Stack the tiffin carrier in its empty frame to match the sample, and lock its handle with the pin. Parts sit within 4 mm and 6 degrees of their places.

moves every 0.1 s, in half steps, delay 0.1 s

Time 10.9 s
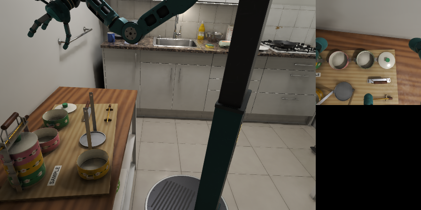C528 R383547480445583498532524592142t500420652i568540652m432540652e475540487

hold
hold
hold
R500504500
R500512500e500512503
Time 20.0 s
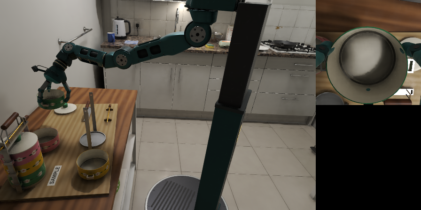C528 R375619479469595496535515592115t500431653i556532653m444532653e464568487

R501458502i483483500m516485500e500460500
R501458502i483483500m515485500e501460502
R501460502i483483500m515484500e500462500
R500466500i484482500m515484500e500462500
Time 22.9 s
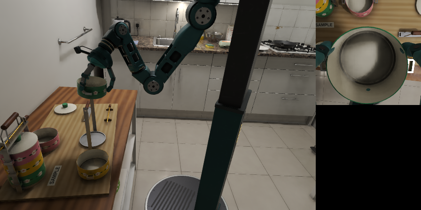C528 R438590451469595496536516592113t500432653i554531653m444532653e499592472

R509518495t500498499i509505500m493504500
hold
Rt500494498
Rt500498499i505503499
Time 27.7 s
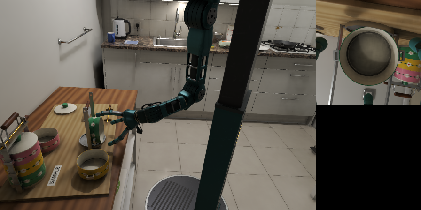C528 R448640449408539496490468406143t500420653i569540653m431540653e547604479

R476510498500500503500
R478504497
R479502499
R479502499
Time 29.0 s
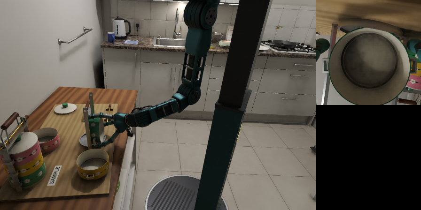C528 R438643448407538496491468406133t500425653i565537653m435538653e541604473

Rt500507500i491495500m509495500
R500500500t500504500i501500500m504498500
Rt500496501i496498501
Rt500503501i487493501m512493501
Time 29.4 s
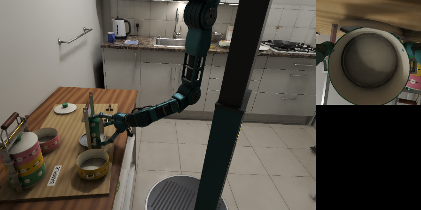C528 R438643448407537496491468406120t500432653i560534653m440534653e541604473

Rt500510502i478487500m520489501
Rt500513501i478487500m522487501
hold
hold
R503488500
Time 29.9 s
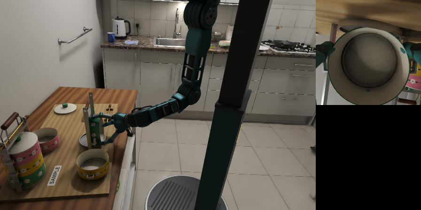C528 R438643448407537496491468406117t500432654i557533653m442534653e541604473

R508476501
R514466502i478488500m518490500
R520460502
R520464502
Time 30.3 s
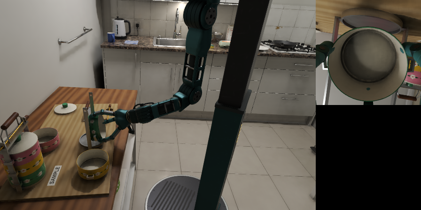C528 R440638448408538496491468406115t500431653i557533653m445532654e542604475

R517474502
R508488501
Rt500513501i480487500m515491500
Ri480487500m515491500
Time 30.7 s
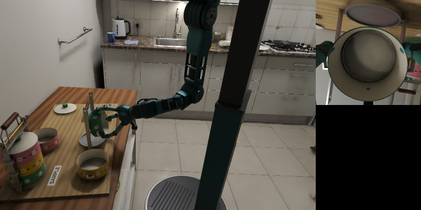C528 R443634448408538496491468406115t500431653i557533653m445532654e545604477

R500498500i480486500m515491500
R500496500i480486500m515491500
R500488500i480486500m515490500e500490500
R500472500i480486500m515490500e500472500
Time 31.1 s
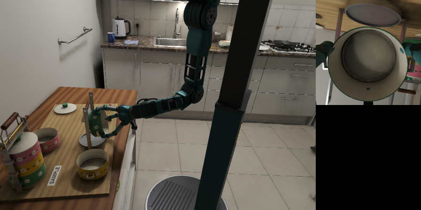C528 R443633448407538496491468406115t500431653i557533653m445532654e545604477

R500460500i480485500m515490500e500460500
R500458500i481485500m515490500e500458500
R500466500i481485500m515490500e500464500
R500480500i481485500m515490500e500478500
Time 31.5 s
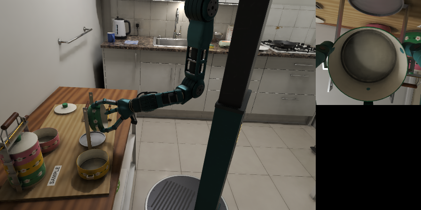C528 R443625448407538496491468406115t500431653i557533653m445532654e545596477

Ri481484500m515490500
Ri481484500m514490500
Ri481484500m514490500
Rt501513501i481484500m514490500
R503500500t501513501i481483500m514490500
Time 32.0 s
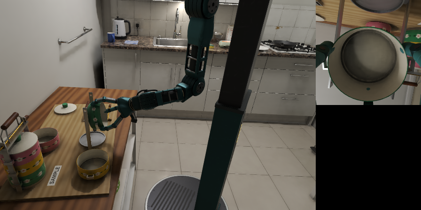C528 R443623448407538496491468406115t500431653i557533653m445532654e545594477

R512498506492504499500t501513501i482483500m514490500
R524498514479508496500t501513501i482483500m514490500
R534496521464514493500t501513501i482483500m514490500
R541494524454520490500t501513501i482483500m514490500
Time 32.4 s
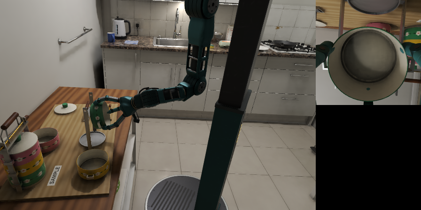C528 R446623450408539496486458410115t500431653i557533653m445532654e547594478

R540492522450526488500t501513502i482482500m514490500
R532494515450528488500t501513502i482482500m514490500
R523492510450530488500t501514501i482482500m513490500
R519492508452532487500t501514501i482482500m513490500
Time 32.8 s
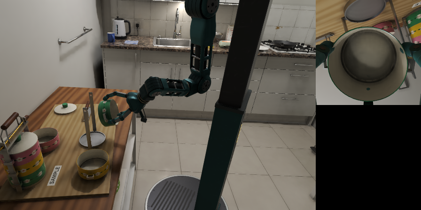C528 R455622454411546498466431437115t500431654i557533653m445532654e553593482

R515492503452534487500t501514501i482482500m513490500
R510492500452534487500t501514501i482482500m513490500
R507490499452536487500t501514501i482482500m513490500
R504490499453536486500t501514501i482482500m513490500
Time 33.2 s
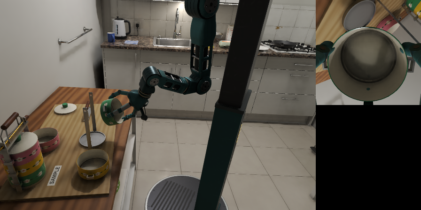C528 R458621455416555502446419477115t500431654i556533653m445532654e553593480

R502490496453534486500t501514501i483481500m512490500
R499490496455536484500t501515501i483481500m512490500
R499490496456536486500t501515501i483481500m512490500
R498490494456536486500t501515501i483481499m512490500
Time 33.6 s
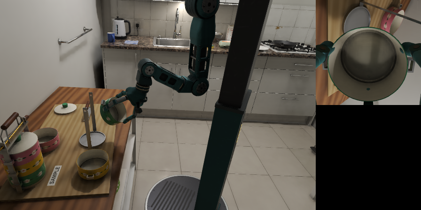C528 R458619454424565504438425522115t500431654i556533653m445532654e549593477

R496488495456538486500t501515501i483481499m512490500
R494484495458540485500t501515501i483481499m512490500
R494482495458540485500t501515501i483481500m512490500
R491480495459540483500t501515501i483481500m512490500
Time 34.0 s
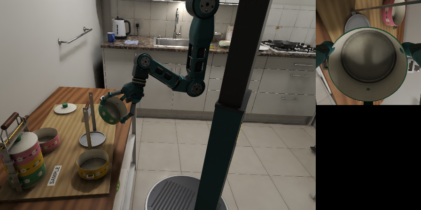C528 R457617453433574502443446562115t500431654i556532653m445532653e545594475

R489476496461542482500t501515501i483481499m511490500
R486472495464544483500t501515501i483481499m511490500
R482468496465546481500t501515501i483481499m511490500
R478462494467546480500t501515501i483480499m511490500
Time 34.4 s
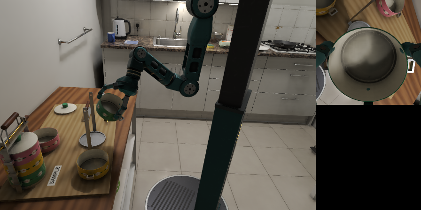C528 R455611452444583500463475590115t500431654i556532653m444532653e538594474

R474456495470548478500t501515501i483480499m511490500
R469452496476548476500t501515501i483480499m511490500
R468448497479548473500t501515501i483480499m511490500
R465444497479548473500t501515501i483480499m510490500
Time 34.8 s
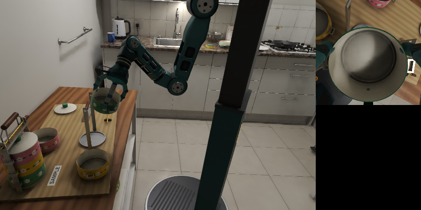C528 R449602451459591499496499600115t500431654i556532653m444532653e525592473

R466448499482546473500t501515501i483480499m510490500
R469456499483542475500t501515501i483480499m510490500
R478476497487532483500t501515501i483480500m510490501
R486496498491520489500t501515501i483480500m510490501
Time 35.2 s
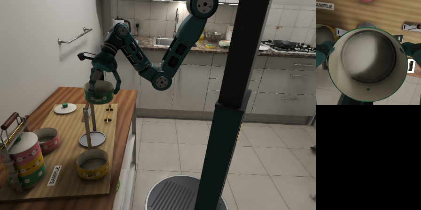C528 R442592450477597497530510595115t500431654i556532653m444532653e507587472

R494504499496510495500t501515501i483480500m510490501
Rt501515501i483480499m510490500
R501500502t501515501i483480499m510490500
R501498502500500500500t501515501i483480499m510489500
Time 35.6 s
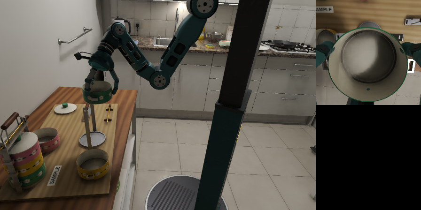C528 R441593450480598496537511592115t500431654i556532653m444532653e505585472

Rt501515501i483480499m510489500
R500500500t501515502i483480500m509489501
R486504498t501515502i483480500m509489501
R469510496497500500500t501515501i483480500m509489501
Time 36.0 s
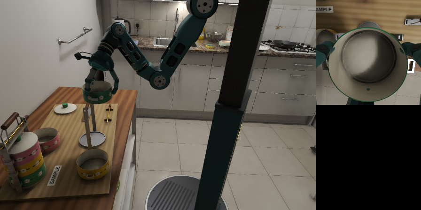C528 R441593450480598496537511592115t500431654i556532653m444532653e505586472

R458516495497498500500t501515501i483480500m509489501
R452520494498498501500t501515501i483480500m509489501
R465522494498498501500t501514501i483480500m509489501
R485522497t501514501i483480500m509489501
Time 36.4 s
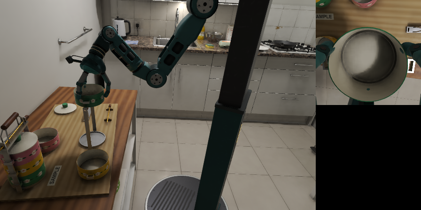C528 R432597449481598494536513592115t500431654i556533653m444532653e501584472

R497520500t501515501i483480500m509489500
R500518500t501515501i483480500m509489500
R500516500t501515501i483480500m509489500
R500514500t501515501i483480500m509489501
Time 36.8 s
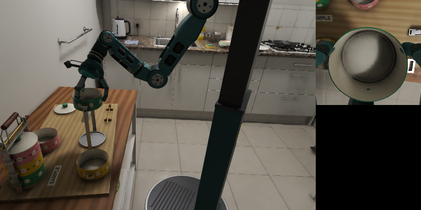C528 R431602449481598494535513593115t500431654i556533653m444532653e502584472

R500508500t501515501i483480500m509489501
Rt501515501i483480500m509489501
Rt501515501i483480500m509489500
Rt501515501i483480500m508489500
R501500502t501515501i483480500m508489500
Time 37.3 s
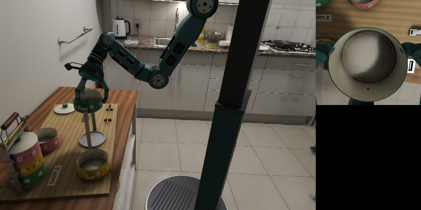C528 R431603449480598494535513593115t500431654i556533653m444532653e504585472

R500516500t501515501i483480500m508489501
R500536500t501515501i483481500m508488501
R500556500t501515501i483481500m508488501
R501568502t501515501i483481500m508488500
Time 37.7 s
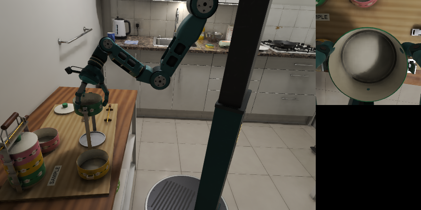C528 R430609449481598494535513593115t500432654i556533653m444532653e505586472

R503574500t501515501i483481500m508488500
R502574499t501515501i483481500m508488500
R500574500t501515501i483481500m508488501
R500574500t501515501i483481500m508488501
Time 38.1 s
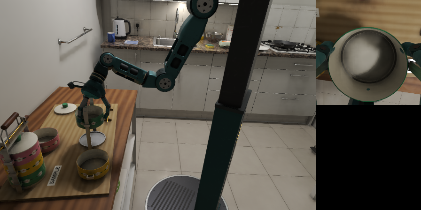C528 R431625449481598494535513593115t500432654i556533653m444532653e511588472

R501574502t501515501i483481500m508488501
R503568500t501515501i483481500m508488500
R500558500t502515501i483481500m508488500
R500544500t502515501i483481500m507488500
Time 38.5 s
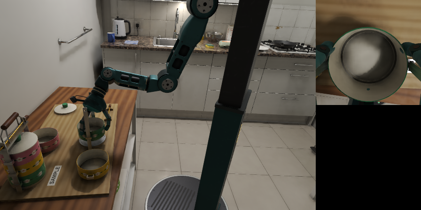C528 R431642449481598494536513593115t500432654i556533653m444532653e514589473

R500530500t502515501i483481500m507488501
R500520500t502515501i483481500m507488501
R500510500t502515501i483481500m507488501
Rt502515501i483481500m507488500
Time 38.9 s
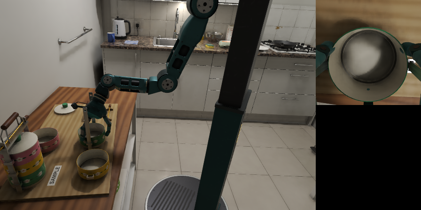C528 R430648449480598494535513593115t500432654i556533653m444532653e514589473

Rt502514501i483481500m507488500
Rt502514501i483481500m507488500
Rt502512501i483486500m508491500
Rt501506501i493492501m503495501
Rt500500501i501500500m499500500
Rt500499500
Rt500499500i501501500m498501500
Rt500499500i502501500m498501500
Rt500497500i503502500m496502500
Rt500494499i506504500m493504500
R500500500t500496499
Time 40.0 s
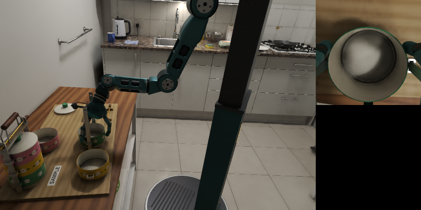C528 R431648449480598494535513593122t500428654i559534653m441534653e514589473

Rt500498499
hold
hold
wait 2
R500478500t500499500i502501500m498501500
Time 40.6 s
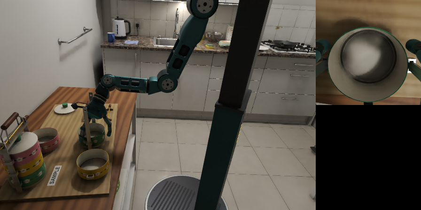C528 R431648449480598494535513593133t500424653i564537653m436537653e514589473

R500452500t500496500i505503500m495503500
R500428500
R500412500
R500402500
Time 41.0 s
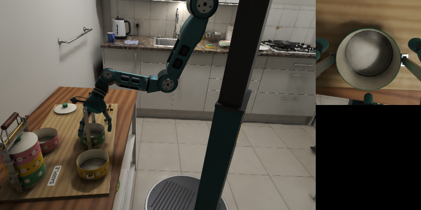C528 R431639449480598494535513593142t500421653i569540653m431540653e514589473

R500400500
R500398500
R500404497500500500500
R499420483496500505500
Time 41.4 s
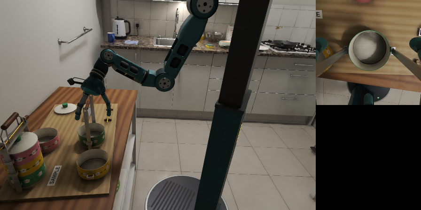C528 R431617449480598494535513593144t500420653i570540653m430540653e509587472

R499446463494500512500
R498490438492496519500
R499526417493492523500
R502534408496488524500
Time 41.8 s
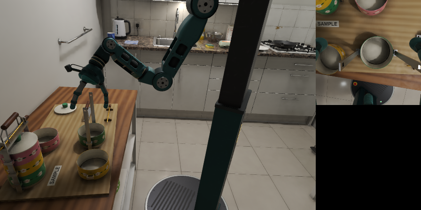C528 R430605441471595490533520592144t500420653i570540653m430540653e509587470

R505526402499486521500
R508522400499486518500
R514522403498488517500
R529532414493496513500
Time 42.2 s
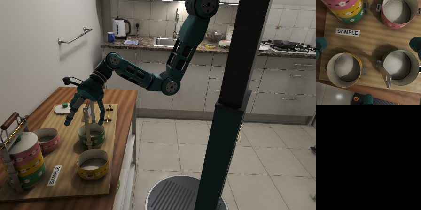C528 R430611420458590485521525595144t500420653i570540653m430540653e516589465

R546542429490506510500
R554548453488514507500
R554544476487518503500
R543534490487516500500
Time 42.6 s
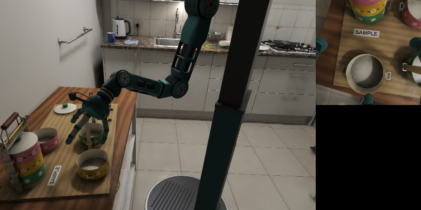C528 R438619404451585482521532592144t500420653i570540653m430540653e525592464

R528524496492512499500
R513514500
hold
hold
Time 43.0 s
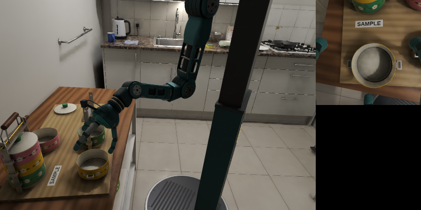C528 R445625403449584481530538588144t500420653i570540653m430540653e532593467

hold
R500510500504500495500
R499524498510500487500
R496536498515500481500
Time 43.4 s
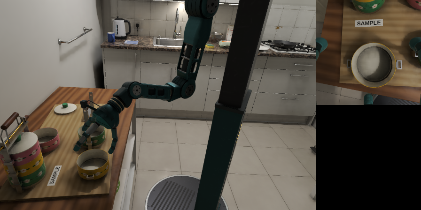C528 R445626403451585482530536588144t500420653i570540653m430540653e532593467

R496542498517500477500
R497548500516500478500
R497548500512500483500
R498544501507500489500
